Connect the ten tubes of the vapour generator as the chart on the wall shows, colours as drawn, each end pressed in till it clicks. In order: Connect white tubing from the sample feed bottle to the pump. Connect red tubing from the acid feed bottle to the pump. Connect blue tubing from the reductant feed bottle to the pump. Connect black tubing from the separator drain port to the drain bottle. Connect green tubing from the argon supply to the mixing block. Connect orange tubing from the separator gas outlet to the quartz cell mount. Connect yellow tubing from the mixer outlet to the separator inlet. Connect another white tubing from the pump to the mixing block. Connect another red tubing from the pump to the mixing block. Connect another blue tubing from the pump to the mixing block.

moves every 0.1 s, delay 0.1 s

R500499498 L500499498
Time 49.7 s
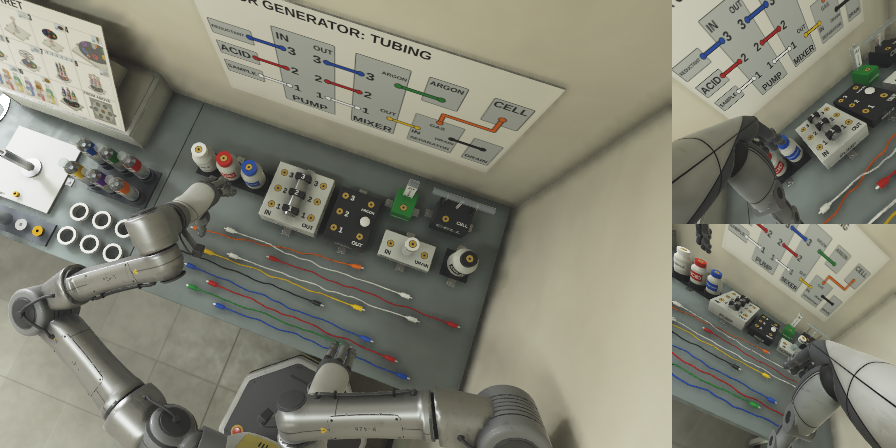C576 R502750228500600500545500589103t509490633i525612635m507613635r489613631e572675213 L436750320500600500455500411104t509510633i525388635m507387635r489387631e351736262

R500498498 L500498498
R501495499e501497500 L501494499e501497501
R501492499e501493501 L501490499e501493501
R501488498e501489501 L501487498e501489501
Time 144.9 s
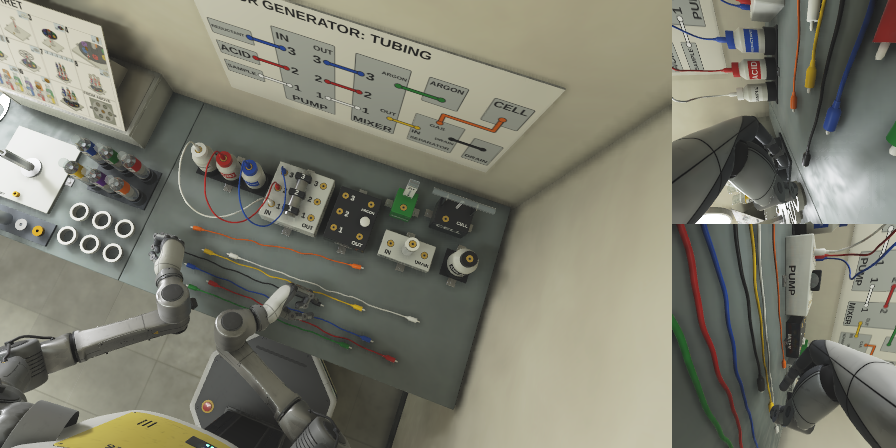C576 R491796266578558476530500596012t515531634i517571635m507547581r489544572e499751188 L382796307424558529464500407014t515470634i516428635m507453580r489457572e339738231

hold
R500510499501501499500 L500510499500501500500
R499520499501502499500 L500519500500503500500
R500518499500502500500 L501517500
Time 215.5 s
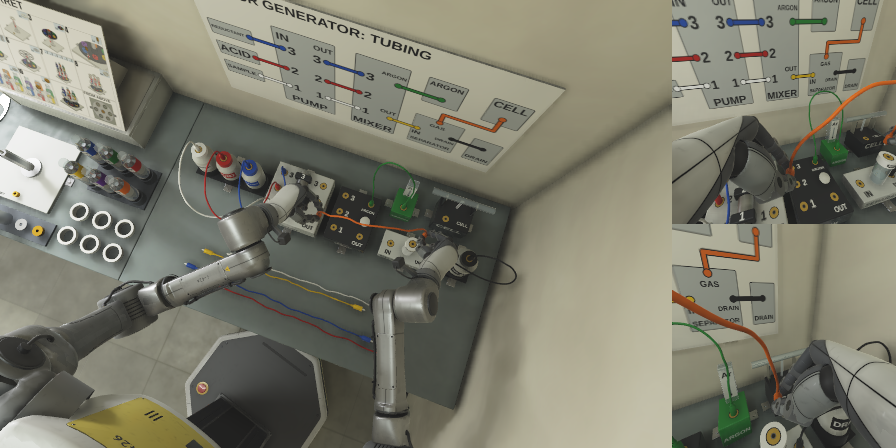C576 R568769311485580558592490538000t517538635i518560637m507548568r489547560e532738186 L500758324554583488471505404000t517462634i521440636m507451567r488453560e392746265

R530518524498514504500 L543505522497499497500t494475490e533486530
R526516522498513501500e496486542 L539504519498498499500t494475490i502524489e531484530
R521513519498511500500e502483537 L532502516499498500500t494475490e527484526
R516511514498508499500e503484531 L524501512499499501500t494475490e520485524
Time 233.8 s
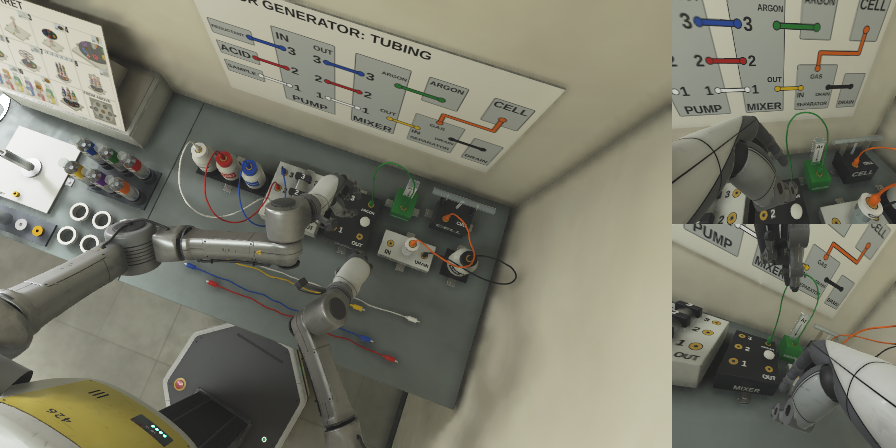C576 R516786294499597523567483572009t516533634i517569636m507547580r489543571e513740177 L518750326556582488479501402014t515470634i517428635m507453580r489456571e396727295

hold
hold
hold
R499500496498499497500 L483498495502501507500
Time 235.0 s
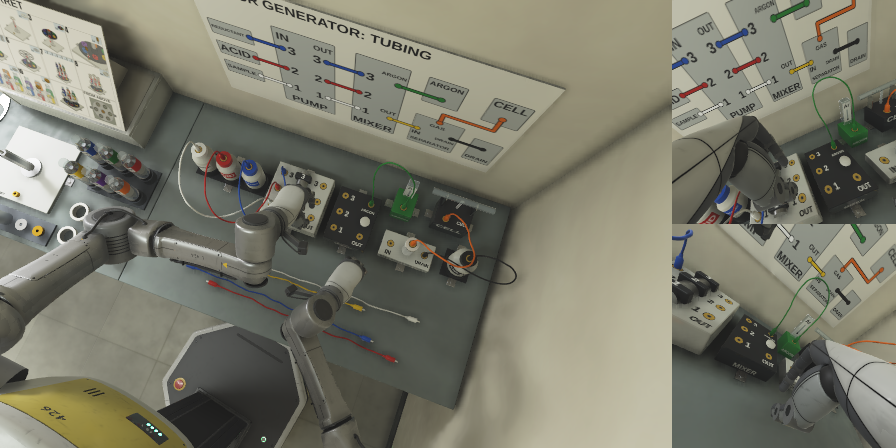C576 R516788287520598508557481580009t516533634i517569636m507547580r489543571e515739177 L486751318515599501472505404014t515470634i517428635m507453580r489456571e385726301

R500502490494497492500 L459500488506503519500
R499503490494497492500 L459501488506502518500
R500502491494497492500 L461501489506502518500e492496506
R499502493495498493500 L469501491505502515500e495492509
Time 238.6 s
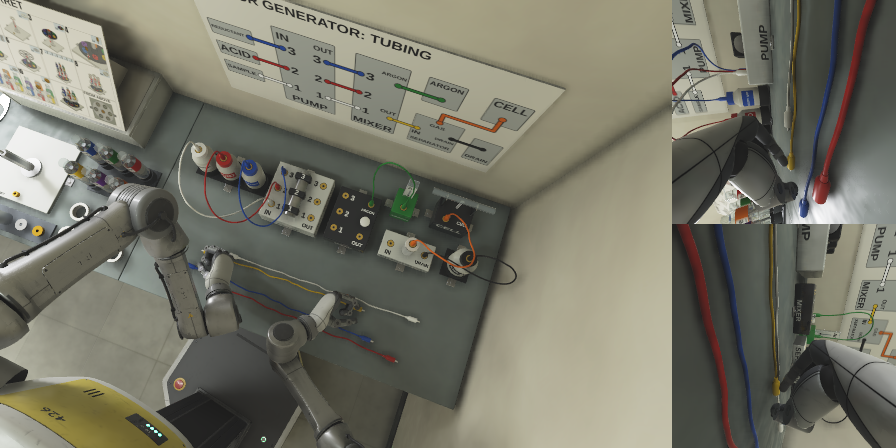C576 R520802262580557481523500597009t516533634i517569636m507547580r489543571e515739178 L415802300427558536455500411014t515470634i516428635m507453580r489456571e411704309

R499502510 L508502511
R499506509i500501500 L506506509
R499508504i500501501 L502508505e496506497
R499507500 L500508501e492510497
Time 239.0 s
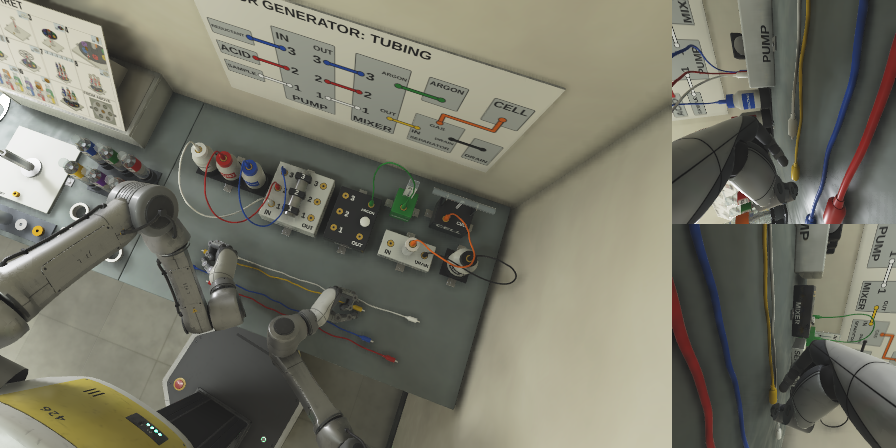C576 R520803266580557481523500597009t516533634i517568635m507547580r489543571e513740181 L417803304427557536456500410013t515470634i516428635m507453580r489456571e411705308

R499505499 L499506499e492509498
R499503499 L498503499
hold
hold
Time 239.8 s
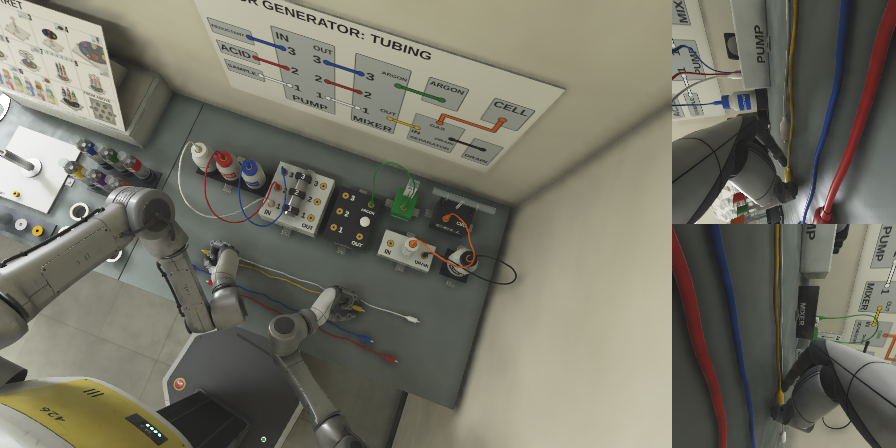C576 R520805266580557482523499597007t516534634i516568636m507547580r489543571e513740181 L418805304427557537455500411011t515468634i516429636m507453580r489456571e409707308

Rt501505500i501491499 Lt501496500i501507500
Rt501505500i501492499 Li501507499
Rt501506500i501492500 Lt500496500i501509499
Rt501503499i501495499 Lt500496500i501509499
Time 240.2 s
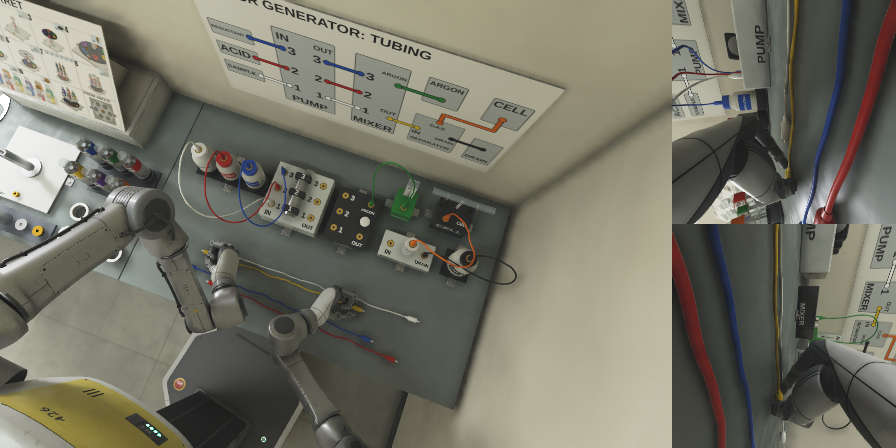C576 R520805266580557482523499597002t516536635i517563637m507547580r489543571e513740181 L417805304427557537455500411006t516465634i516433636m507453580r489456571e409707308

Rt501511496i502487495m500500499r500500499 Lt501496500
Rt502520492i504479491m500500496r500500497 Lt501495500i501509499
Rt503526490i505474488 Lt501495500i502510499
Rt503524490m500500497r500500497 Lt500498499i501507498
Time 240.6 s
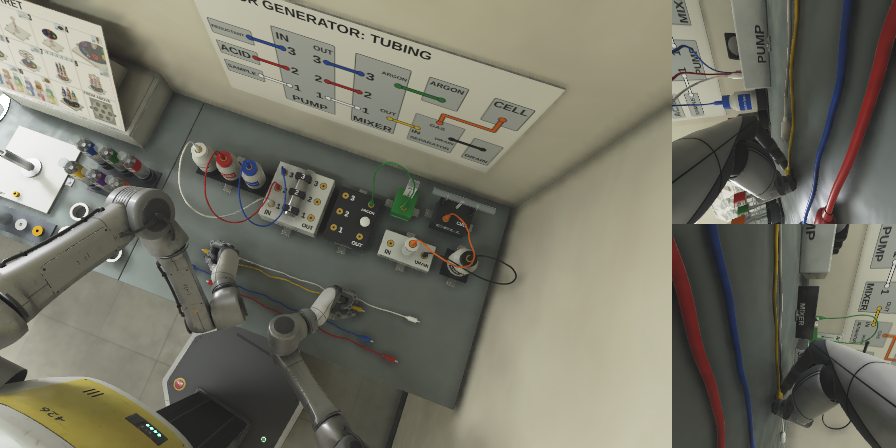C576 R520805266580557482523499597000t517538634i517561636m507547577r489543569e513740181 L418805304427557537455500411001t516462635i517436637m507453580r489456571e409707308

Rt502524491i505474488m500500497r500500497 Lt501489496i502514495m500500498r500500499
Rt502523491m500500497r500500497 Lt502480493i504522491m500500496r500500497
Rt502523491m500500497r500500497 L498501499t503475490i506528488
R499497499t502523491m500500497r500501497 L498497498t502476490m500500497r500500497
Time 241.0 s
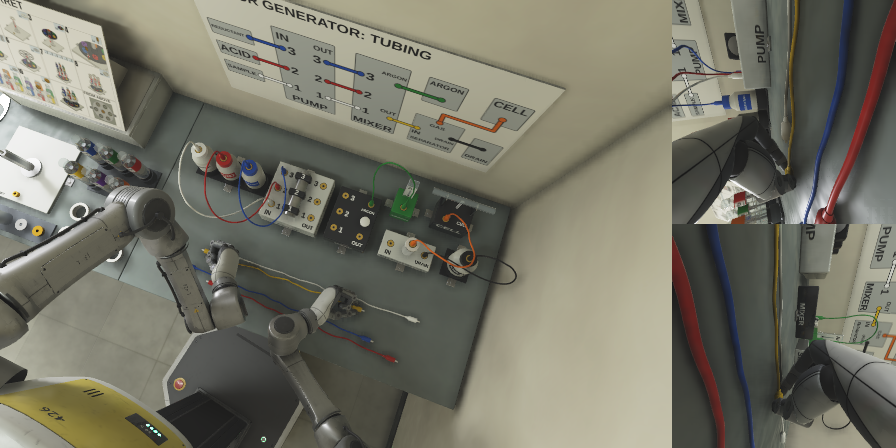C576 R520805266580557482523499597000t517539634i517561636m507547574r489543566e513740181 L418805305427557537455500411000t517461634i517438637m507453578r489456569e409707308

R498492499t502523491m500500497r500501497 L499492498t502476490i505528487m500500497r500500497
R498483499t502521492i504478490m500500497r500501497 L501483500t502479492i505525490m500500497r500500497
R497479499t501513496i503485495m500500497 L501479499t501486496i503517494m500500497r500500497
R498485500t501511497i502488496m500501497r500501498 L500486498t501489496i503514495m500500497r500499497
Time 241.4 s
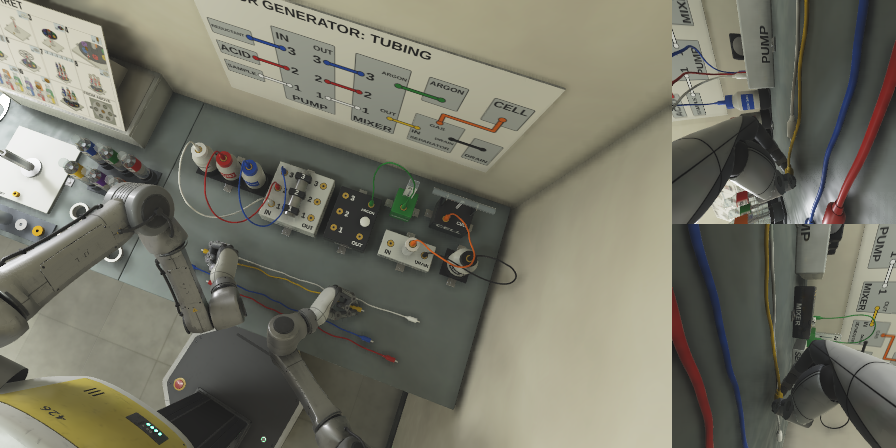C576 R519800266580558481523500597000t517538634i519560636m507547570r489545562e514739180 L418800304427558536455500411000t517461634i517439636m507453574r489456565e409704311

Rt501511497 Lt501486495i503517494m500500497r500499497
Rt501512496r500502499 L499499500t501487496i502514495m500500497r500499497
Rt501512496 Lt501487496m500500497
Rt502512496 Lt501487496m500499497r500499498
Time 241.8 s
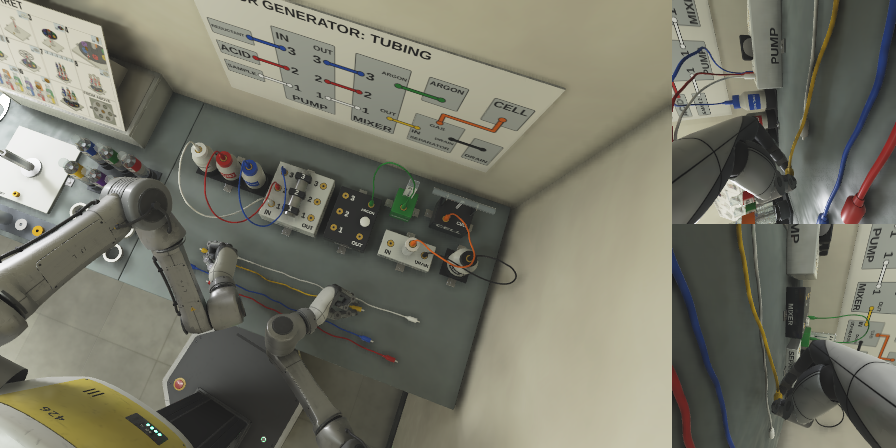C576 R519798266580557481523500597001t516538634i518561636m507548568r489546560e515739180 L418798304427558536455500411000t516462634i517439636m507453570r489455562e409703311

R499499499 Lt501486496
hold
hold
hold
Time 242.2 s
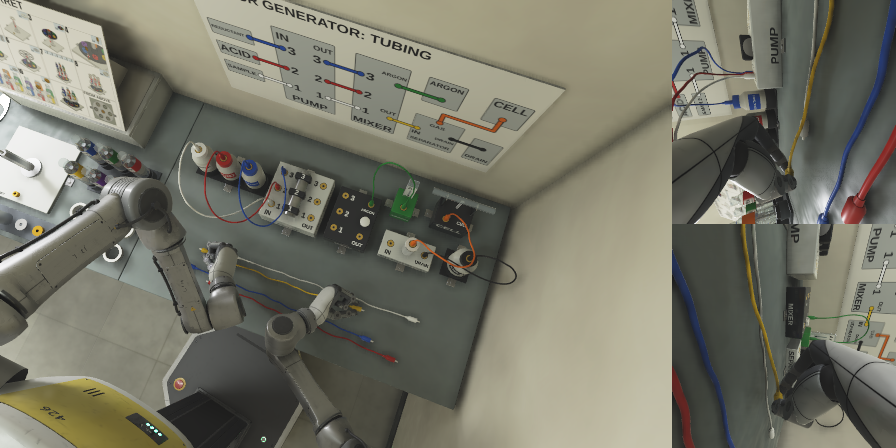C576 R519798266580557481523500597001t516538634i518561636m507548568r489547560e515739180 L418798304427558536455500411000t516462635i517439636m507452568r489454560e409703311

hold
R499492499500499501500e506497501 L500492499500500499500
R500485499501499504500e511494497 L501483499499501497500
R501480499502498507500e514491492 L505475498497502493500
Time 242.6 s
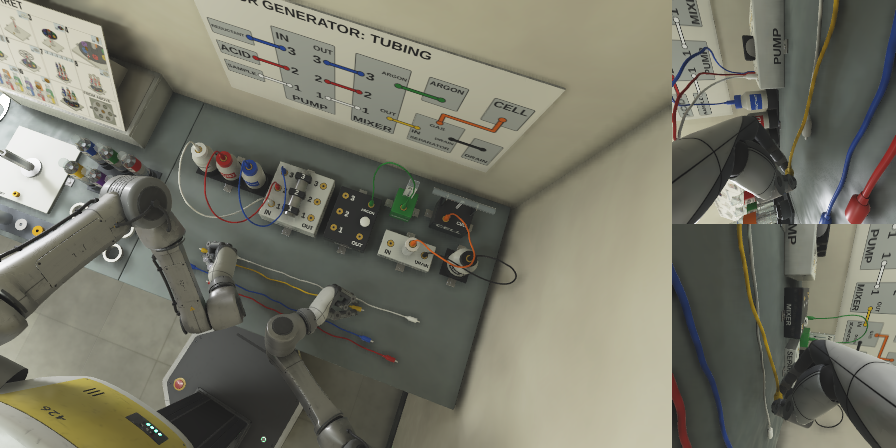C576 R519795266578560482522500598001t516538634i518561636m507548568r489547560e517738179 L418795304428559536455500411000t516462635i517439636m507452568r489454560e408701313

R502479499503497510500e517489487 L508471496496502490500
R503481498504497514500e520487483 L512471495494503487500t502484495i503516495r500499500
R504485498505496517500t503514495i502485494e521485481 L515474495493504484500t502481493i503518493
R505488500506496517500t503512497i501488496e521483481 L517477496493504483500t503479493i504521492
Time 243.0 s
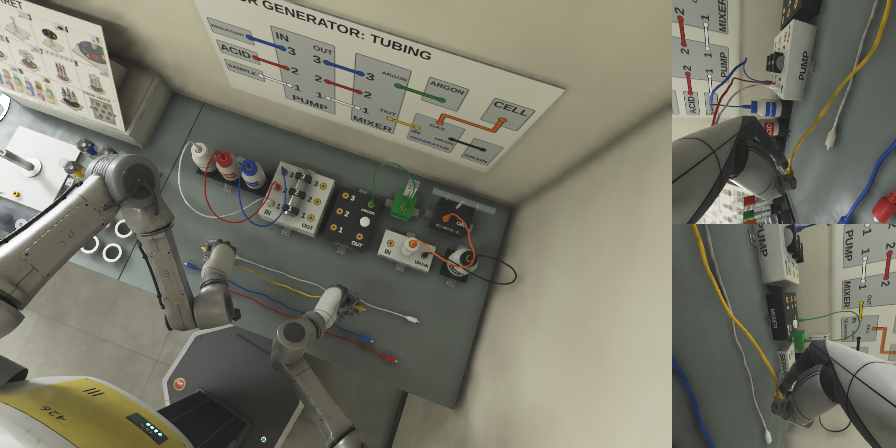C576 R520788266565575490517498598001t516538634i518560636m507548568r489547560e525732172 L424783302443575534451502413000t517462635i517439637m507452568r489453560e405690321

R506490501506496517500t503513496i501487495 L518479497493504484500t503477491i504523490
R506492502507497517500t503512497i501488496 L519481499493504484500t503475490i503525489e490477513
R506493502509498516500t503513496i502487495 L519482500494504484500t503475490i501527488e489479512
R505494501512501513500i502488496 L516484500495502486500t504474490e489485509
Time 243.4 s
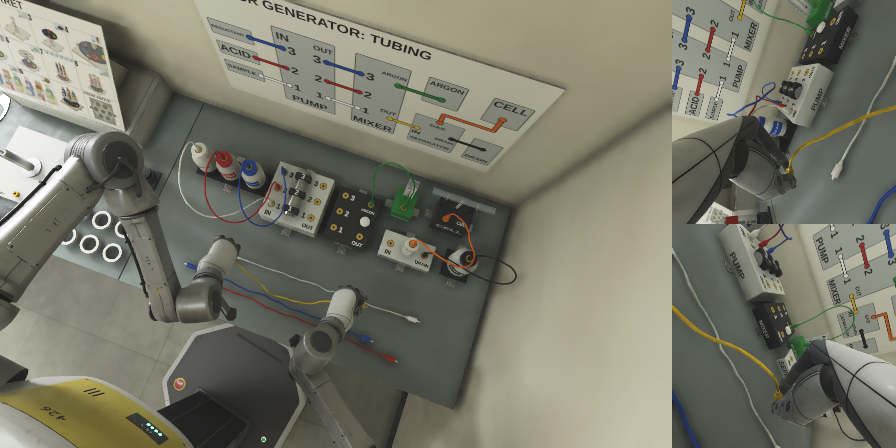C576 R522785267545589501514492599001t516537634i518560636m507548568r489547560e532725163 L434776301465589528446506416000t517461634i520439637m507452568r489453560e401680326

R504494501515505509500t503515495i502486494 L513487500496501488500t504475490e490489507
R503496501516507507500t503517494i502483493 L511490501497501490500t503478492i502523490
R502497501516508507500t504520493i503481492 L510490502497500491500t503485495i501516494
R503497502515509506500t504522492i504479491 L510490503497500491500t503487496i500513495
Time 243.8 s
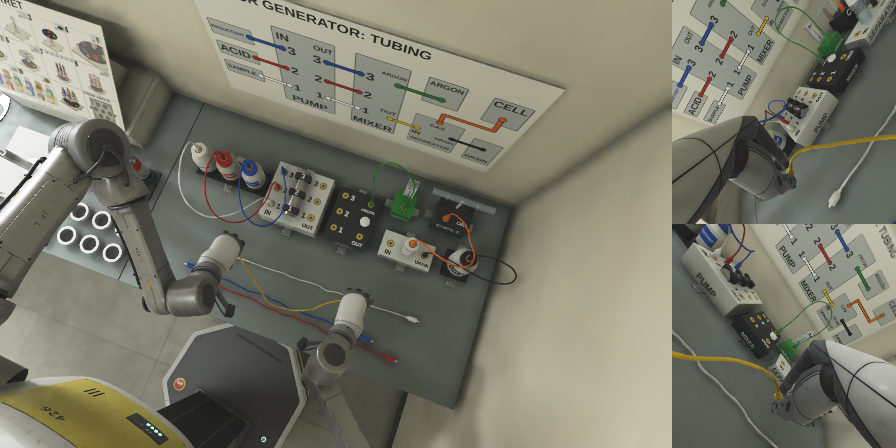C576 R524784269534592518525473593000t516538634i517560636m507548568r489547560e528727154 L441771301480595524447510416000t517461635i520439637m507452568r489453560e397677329

R503497502515509506500t504524491i504477490 L511491503498500491500t503487496
R503497503515509506500t505525490i504476489 L512491503498500491500t503487496
R503497503514510507500 L512491504497500491500t504487496
R503497503514511507500t504521492i502478491e477514496 L511491505497500491500e492492504
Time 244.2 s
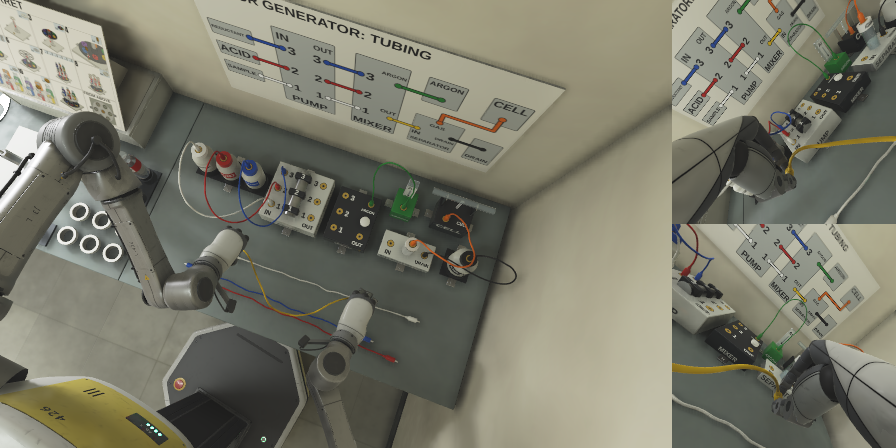C576 R525783271528590533542458580000t517538634i518560636m507548568r489547560e518732149 L447767303492598520448513416000t517461635i518439637m507452568r489453560e393674331

R503497504514511507500t504519493i503481492 L511491505497499491500
R503497505513512507500t504521493i502478491 L512490505497499491500e485500504
R503497505512512507500t504514496i497484494 L513490505497499491500e479508503
R503497506512512507500t504512497i500488496 L512491506497499491500t504486495i502515495e482505503
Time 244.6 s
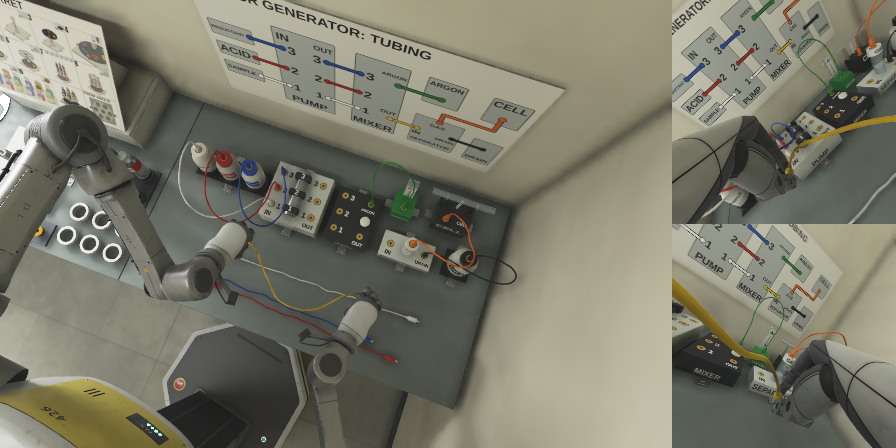C576 R527781274525585546560449562000t516538634i517560636m507548568r489547560e508738148 L453763305505599516451516414000t517461635i518439637m507452568r489453560e387674332

R503497506511513508500t504512496i502489496 L512491506497500491500t504483494i502517494
R504497506511513508500t504513496 L514491507497500491500t504486495i502515495
R504497507510514508500t504513496 L515491508496499492500t504487496i502514495
R504497508509514508500t504512496i502488496 L514491508496499492500t504488496
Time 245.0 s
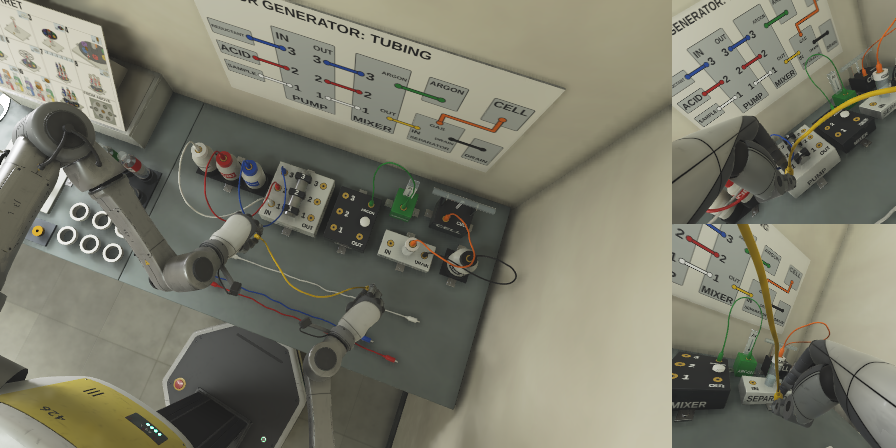C576 R529780277524580555576450540001t516538634i517561636m507548568r489547560e497744152 L460760308517598511454517413000t517461634i517438637m507452568r489453560e383674333

R504497508509514508500t504513496i502487495e481509518 L514490509496499491500t504488496
R504496508509514508500t504512496i502488496e482509520 L514491509496498491500t504487496
R504496509508515508500t504512496e481509522 L515491510496498492500t504487496i502513496
R504496510507515509500t504512496 L515491510496499492500t504487496
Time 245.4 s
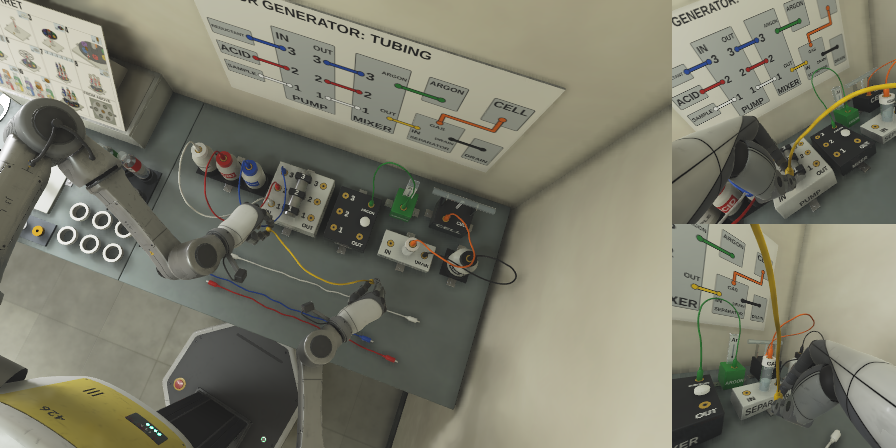C576 R531779281526576559589457517001t516538634i517561636m507548568r489547560e489748160 L467756312528596505458517411000t517462634i517439636m507452568r489453560e379673334

R505496510506515509500t504514496i502485495 L516491511496499491500t504487496e494498501
R505497510506515509500t504513496i502486495e487506529 L516491511496499491500t504486496i502515495e495498501
R505496511506516509500t504513496e499503530 L516490512496498492500t504487496i502514495e495499501
R505496512505516509500t505516495i503485494e510500531 L516491513495498492500t504487496e495501500
